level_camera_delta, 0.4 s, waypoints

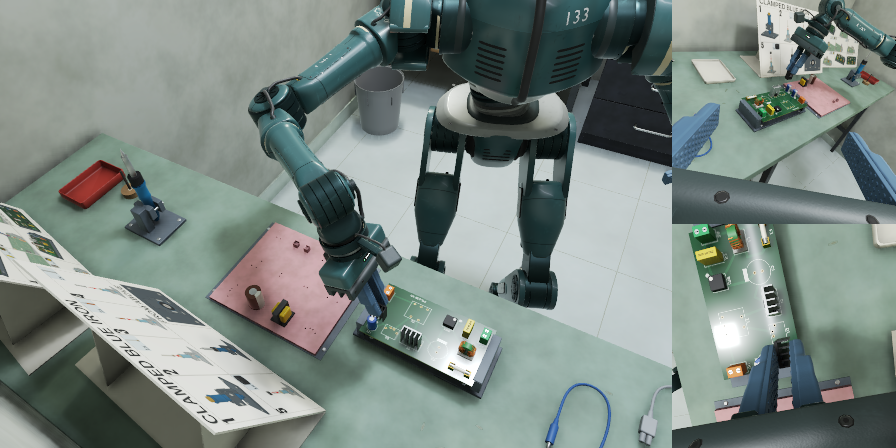R 11 653 418, 29 94 -18, -53 0 -85, 12. L 457 523 464, -95 24 -18, -20 -10 97, 110. Base. Camera 1562, -6 74 67, 100 8 0

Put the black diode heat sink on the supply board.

R517533498500500499488 L500500500 B500500500
